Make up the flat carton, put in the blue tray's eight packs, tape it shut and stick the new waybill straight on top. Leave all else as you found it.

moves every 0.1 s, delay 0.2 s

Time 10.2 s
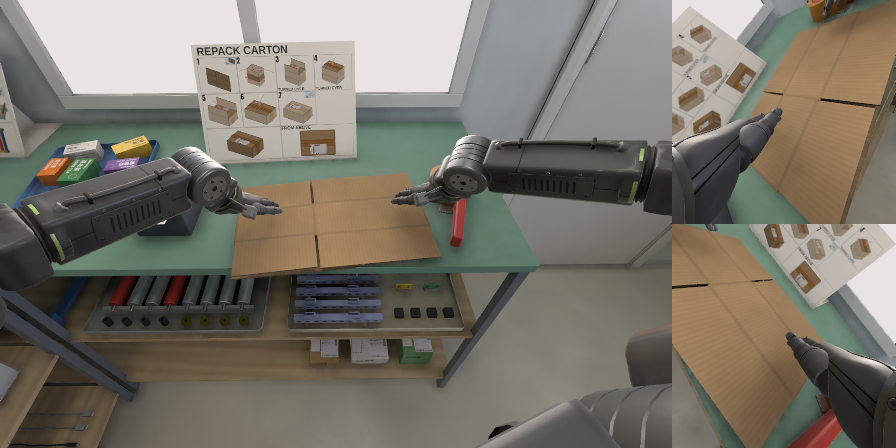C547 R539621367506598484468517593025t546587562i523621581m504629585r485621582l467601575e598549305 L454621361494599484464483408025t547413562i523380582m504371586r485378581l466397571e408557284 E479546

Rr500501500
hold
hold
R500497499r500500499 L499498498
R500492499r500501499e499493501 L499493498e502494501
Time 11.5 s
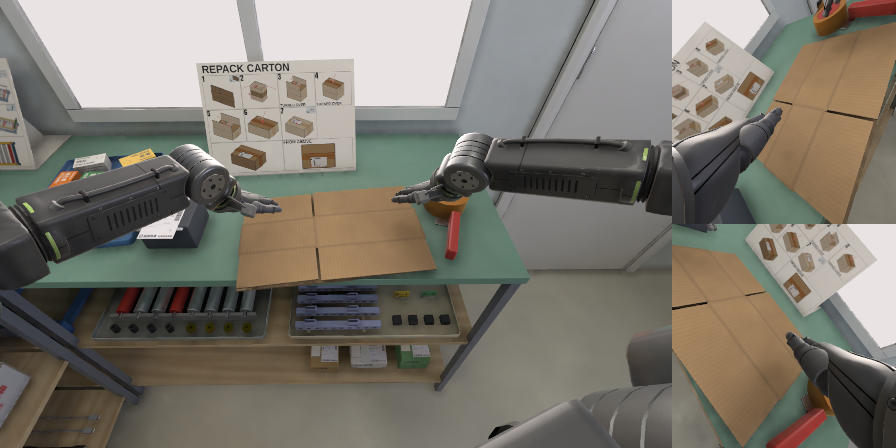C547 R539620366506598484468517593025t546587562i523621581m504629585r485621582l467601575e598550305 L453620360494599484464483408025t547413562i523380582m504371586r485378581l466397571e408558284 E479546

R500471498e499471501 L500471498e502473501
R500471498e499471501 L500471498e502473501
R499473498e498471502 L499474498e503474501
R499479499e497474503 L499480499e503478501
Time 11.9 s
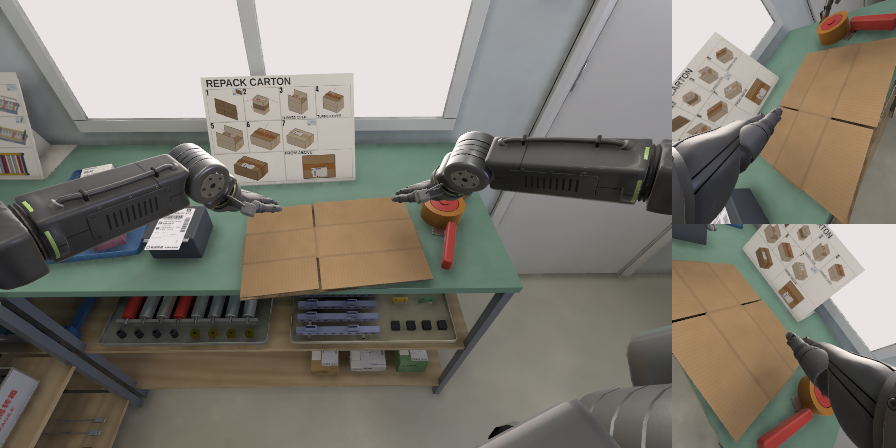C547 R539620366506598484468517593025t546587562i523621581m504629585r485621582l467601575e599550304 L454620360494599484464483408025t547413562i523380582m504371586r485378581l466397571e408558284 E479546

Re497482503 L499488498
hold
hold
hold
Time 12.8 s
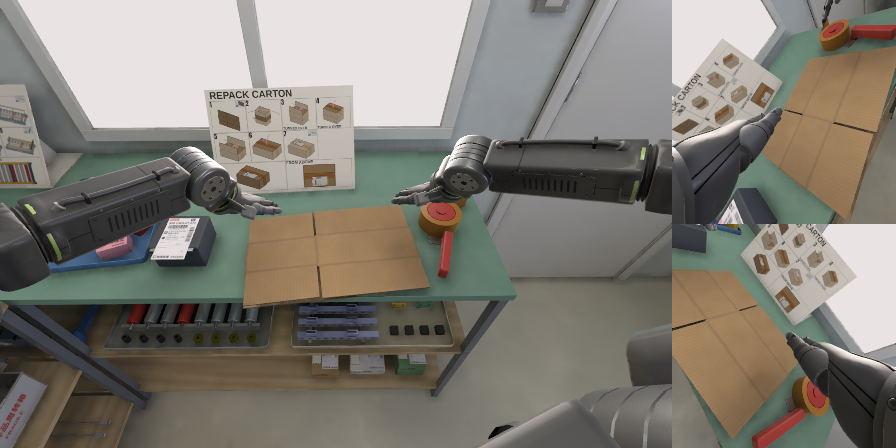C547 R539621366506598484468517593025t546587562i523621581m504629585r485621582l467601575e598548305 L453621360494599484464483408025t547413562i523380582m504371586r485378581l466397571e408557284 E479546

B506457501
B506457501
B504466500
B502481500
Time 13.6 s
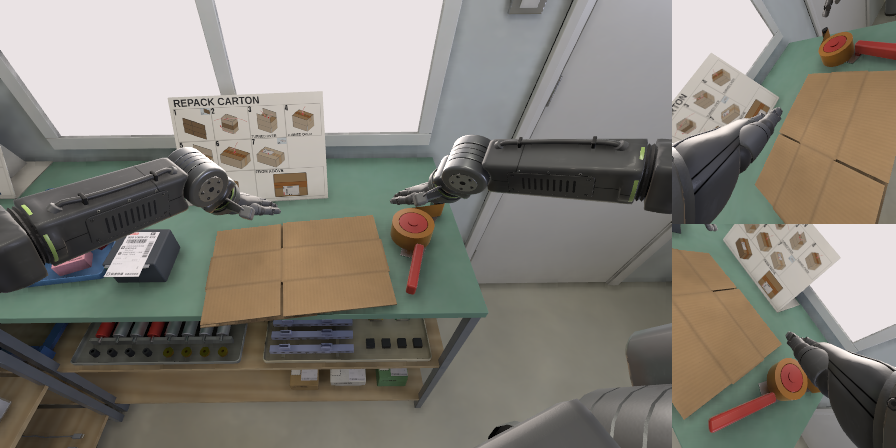C547 R537621366505598483468517593025t546587562i523621581m504629585r485621582l467601575e596548304 L452621359493598484464482408025t547413562i523380582m504371586r485378581l466397571e405557282 E479546

hold
hold
hold
hold
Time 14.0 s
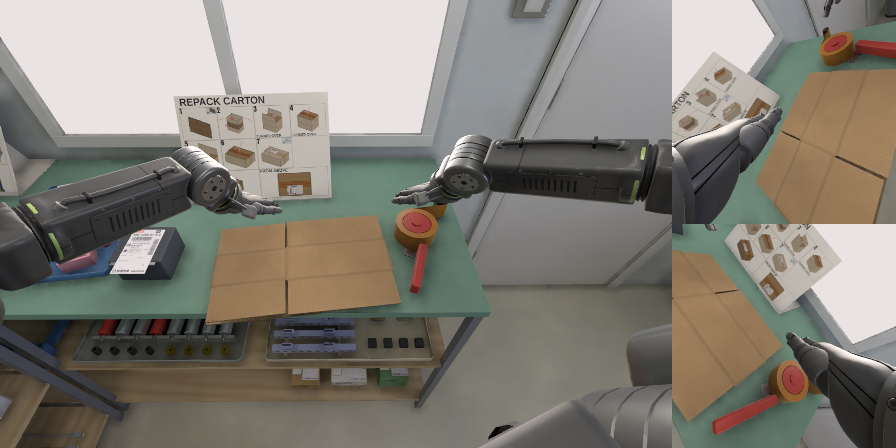C547 R539621366506598483468517593025t546587562i523621581m504629585r485621582l467601575e598548305 L454621360494599484464483408025t547413562i523380582m504371586r485378581l466397571e408557284 E479546

hold
hold
hold
hold
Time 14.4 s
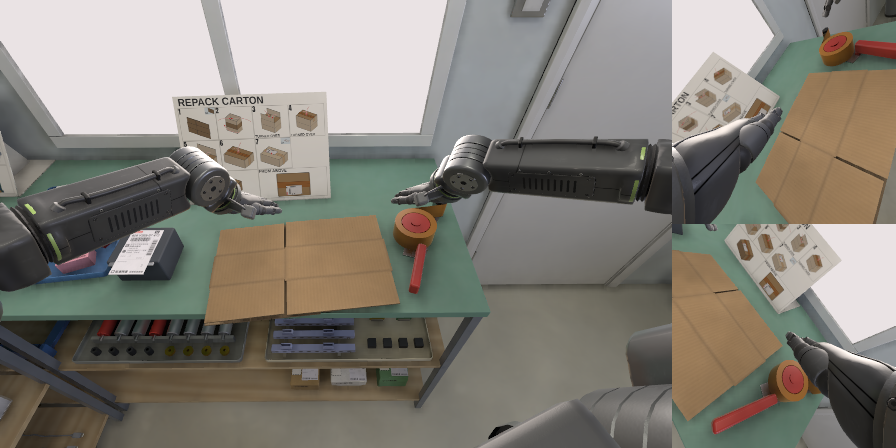C547 R539621366506598484468517593025t546587562i523621581m504629585r485621582l467601575e598548305 L453621360494599484464483408025t547413562i523380582m504371586r485378581l466397571e408557284 E479546

hold
R491495490514494500500 L506509477502500497500
R484491482528488500500 L513520456504500495500
R477492476539485499500 L520528438506500493500
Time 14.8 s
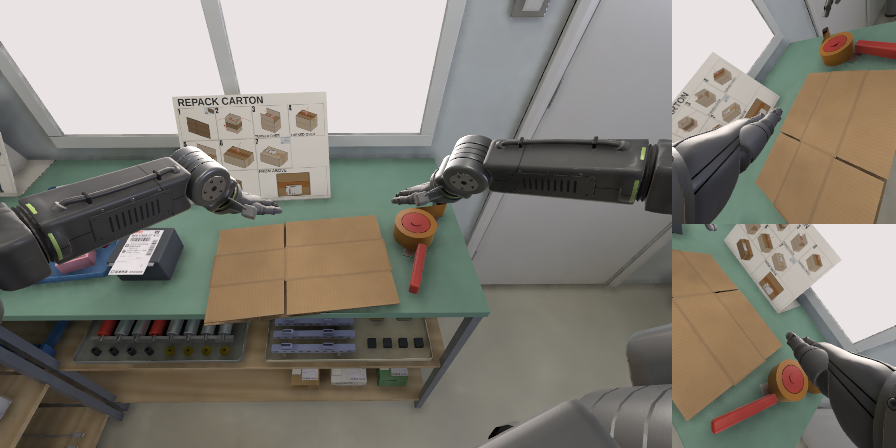C547 R539621366506598483468517593025t546587562i523621581m504629585r485621582l467601575e598548305 L453621360494598484464483408025t547413562i523380582m504371586r485378581l466397571e408557284 E479546

R475496475544485498500 L525530430506499492500
R475508480544489495500 L530530430504498491500
R477521487543493492500 L534531434502496491500e485530482
R478536497539500489500e464537535 L540531441500494492500e497534489
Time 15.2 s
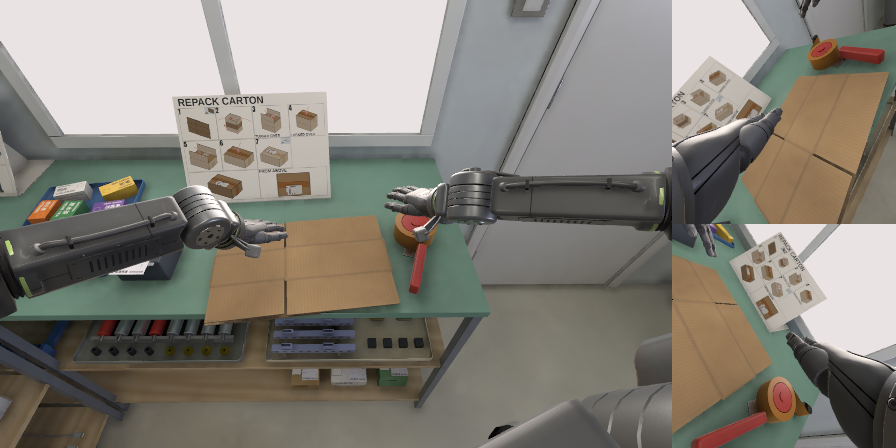C547 R534620363508598518456487589025t546587562i523621581m504629585r485621582l467601574e603552300 L459628346499599490464490407025t547413562i523380582m504371586r485378581l466397571e399560278 E479546

R479548504533505488500e451551539 L545532447498492493500e508539495
R477557509521510487500e444560535 L550535453497491493500e520544500
R475561511508511488500e443561526 L553538458496491494500e528547502
R469558511493509490500e449549519 L553543463496492494500e535548502
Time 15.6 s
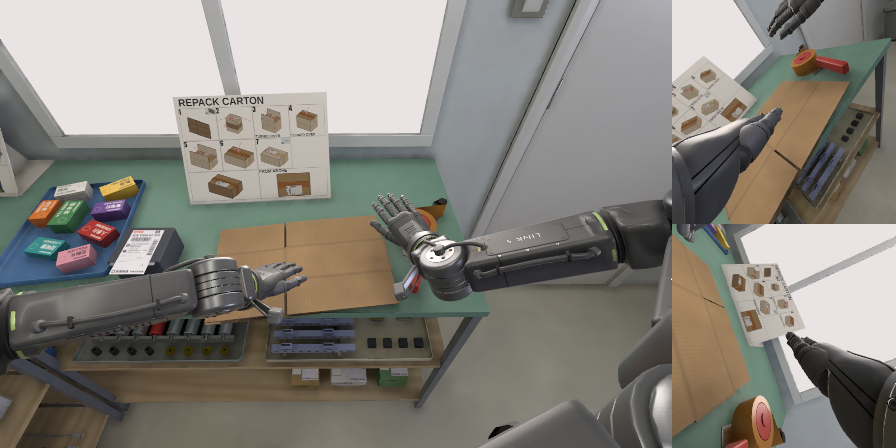C547 R529628363518580557450458576025t546587562i523621581m504629585r485621582l467601574e595562308 L470638327508599491469494405025t547413562i523380582m504371586r485378581l466397571e396570274 E479546

R464550508480505492500 L551545466497494495500
R457536503469499496500 L539537474498496496500
R452523497461492501500 L526525482
R449509492457487506500 L513513490
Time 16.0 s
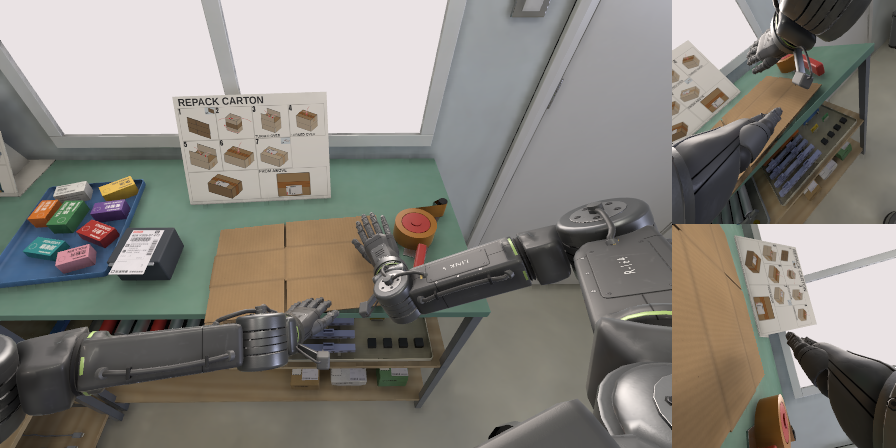C547 R521647367533577555453463580025t546587562i523621581m504629585r485621582l467601574e579578315 L487651314515598488477492403025t547413562i523380582m504371586r485378581l466397571e405585274 E479546

R448500488455484509500
R448493485455482512500e476473518
R450489485458482513500
R463488489470487511500
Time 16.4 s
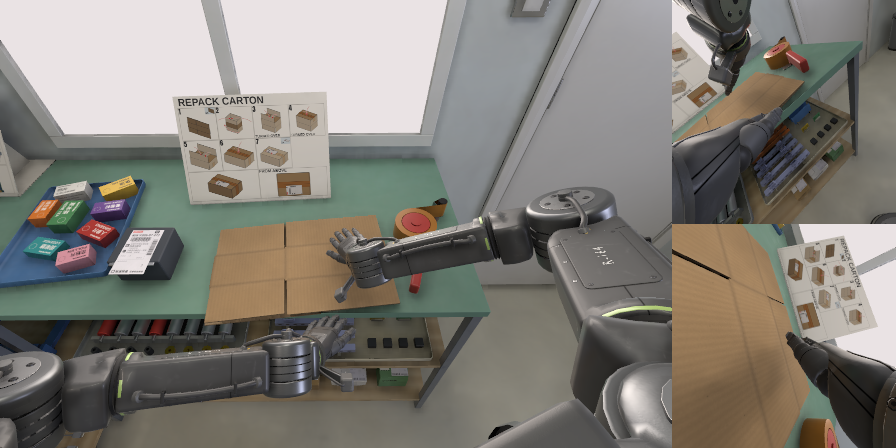C547 R504654364526595514443503582025t546587562i522621581m504629585r485621582l467601574e569573322 L494658310517598487479491403025t547413562i523380582m504371586r485378581l466397571e411592273 E479546

R478491494
hold
hold
hold
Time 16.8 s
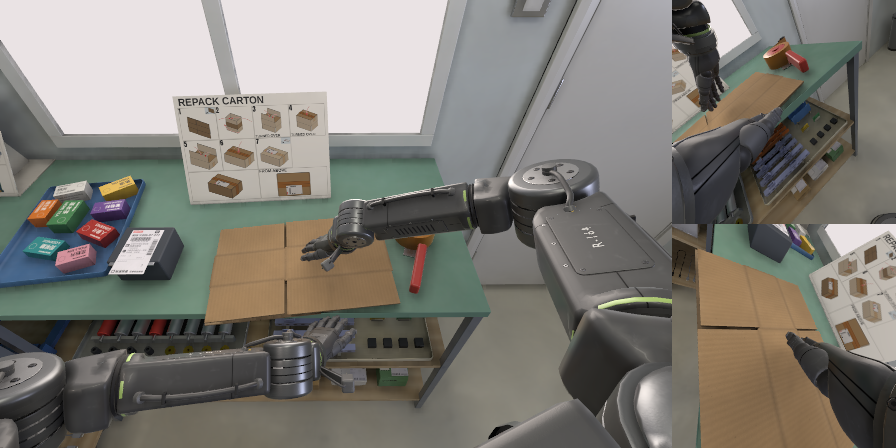C547 R493651360516598487431521570025t546587562i522621581m504629585r485621582l467601574e564569324 L494658310517598487479491403025t547413562i523380582m504371586r485378581l466397571e411592273 E479546

hold
hold
hold
L499500500
hold
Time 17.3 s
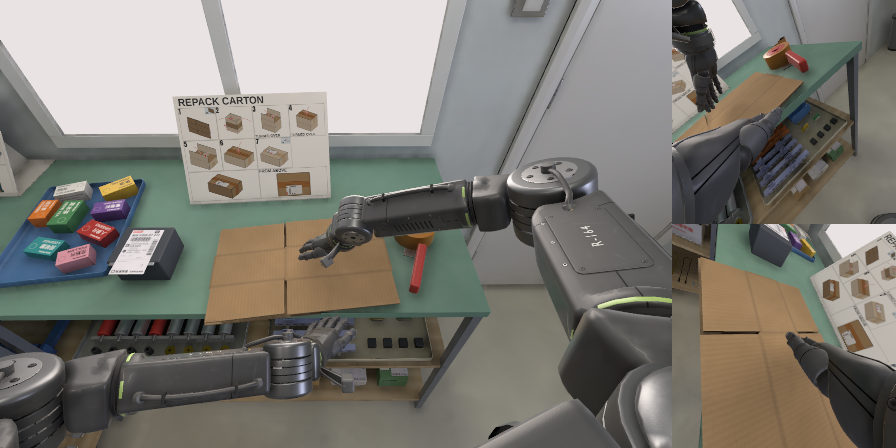C547 R492651360515598486431521569025t546587562i522621581m504629585r485621582l467601574e564569325 L494658310517598487479491403025t547413562i523380582m504371586r485378581l466397571e411592273 E479546

R500500499
hold
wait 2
R499508499 L500506503
R499517499 L500513508
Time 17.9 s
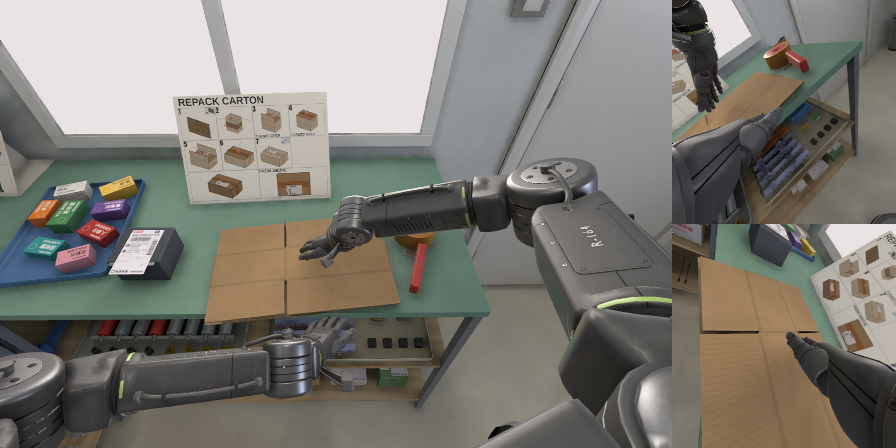C547 R492651360515598486431521569025t546587562i522621581m504629585r485621582l467601574e564569325 L494658310517598487479491403025t547413562i523380582m504371586r485378581l466397571e411592273 E479546

R500524499500499500500 L499517510500499500500
R501524498 L499517511
R503521496 L498512508500499500500
R505518494 L499508505
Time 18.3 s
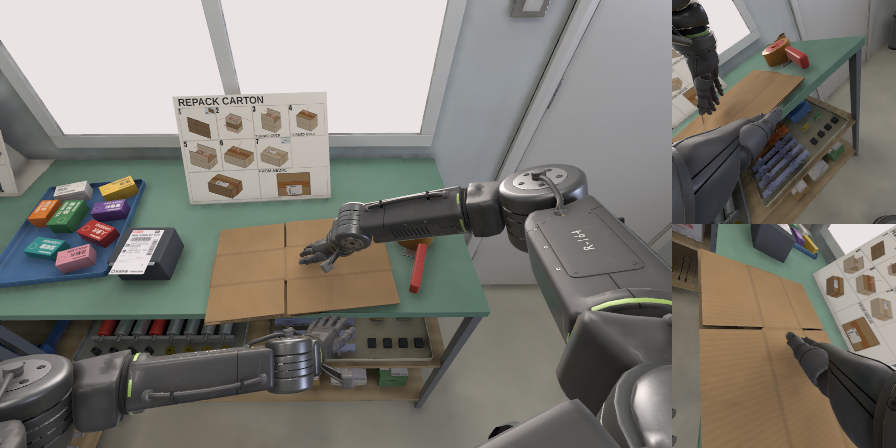C547 R492656360515598485430521569025t546587562i522621581m504629585r485621582l467601574e562571325 L494662312517598487479491403025t547413562i523380582m504371586r485378581l466397571e412593273 E479546

R506516492 L499505503
R506515492m500500501 L500503503
R505512494m500498502 L500502502
Rm501496505
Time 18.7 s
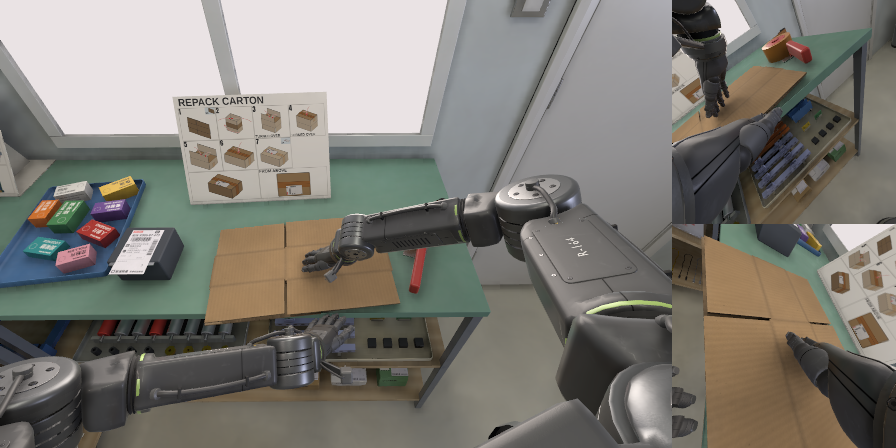C547 R493662359514598487430520569027t546587562i522621581m503633580r485622581l467601574e562575324 L494665315517598487479491403025t547413562i523380582m504371586r485378581l466397571e414595273 E479546

Rm501495507
Rm501493510
Rm501492511r500496504
Ri500497504r500496505
